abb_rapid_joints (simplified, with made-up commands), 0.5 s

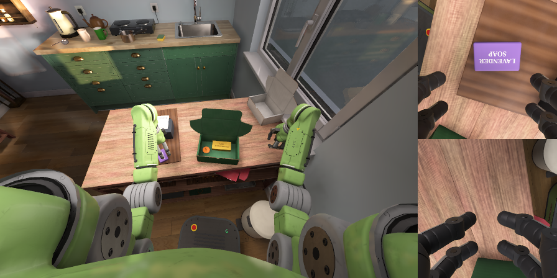R joints 16 -5 64 57 137 134 -63, 549 -298 914, 18 7 -98, -98 1 -18, 22, tips 19 -19 147, 18 19 147, -18 19 147, -18 -19 147. L joints 14 -20 76 55 123 145 -38, 469 292 893, 0 -1 -100, 83 56 -1, 90, tips 19 54 147, 18 -53 146, -18 -53 146, -18 53 146. Torso joints 704. Base. Camera 105 7 1539, 57 5 -82, 9 -100 0
T_ROB_R: MoveAbsJ [15.8,-5.5,63.7,56.9,137.2,134.3,-62.7], v10, fine, tool0;
T_ROB_R: g_MoveTo 21.8;
T_ROB_R: Set_thumb [18.5,-18.9,146.8];
T_ROB_R: Set_index [18.4,18.9,146.7];
T_ROB_R: Set_middle [-18.4,18.8,146.8];
T_ROB_R: Set_ring [-18.4,-19.0,146.6];
T_ROB_L: MoveAbsJ [14.1,-20.1,76.2,55.0,122.7,145.1,-37.9], v10, fine, tool0;
T_ROB_L: g_MoveTo 90.4;
T_ROB_L: Set_thumb [18.9,53.6,146.6];
T_ROB_L: Set_index [18.4,-52.8,146.4];
T_ROB_L: Set_middle [-18.4,-53.3,146.3];
T_ROB_L: Set_ring [-18.4,53.2,146.3];
Set_torso [703.7];
Set_base [0.0,0.0,0.0];

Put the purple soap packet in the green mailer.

T_ROB_R: g_MoveTo 21.7;
T_ROB_R: Set_index [18.4,18.8,147.1];
T_ROB_R: Set_middle [-18.4,18.9,147.1];
T_ROB_R: Set_ring [-18.4,-18.9,146.9];
T_ROB_L: MoveAbsJ [17.9,-17.0,74.1,53.4,123.6,143.3,-38.8], v80, fine, tool0;
T_ROB_L: g_MoveTo 90.8;
T_ROB_L: Set_thumb [18.8,53.3,146.5];
T_ROB_L: Set_index [18.4,-53.2,146.4];
T_ROB_L: Set_middle [-18.4,-53.2,146.1];
T_ROB_L: Set_ring [-18.4,53.1,146.1];
Set_base [0.1,0.2,0.0];
